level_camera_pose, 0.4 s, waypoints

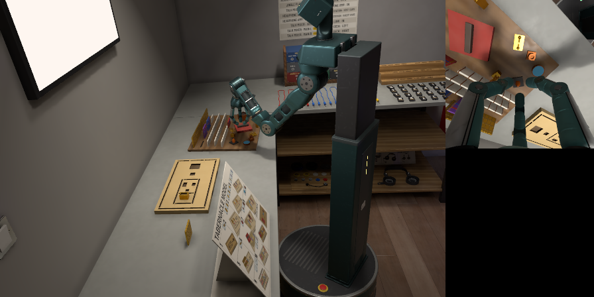R 0 863 1837, 0 100 -3, -1 -3 -100, 27, tips 0 -22 152, 19 11 153, -19 11 153. Base. Camera 992, -6 48 87, 99 11 0
R500716709500600497499497400027t500500500i500500500m500500500 B500500500

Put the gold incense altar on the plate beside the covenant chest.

R522723742500600500463499407027
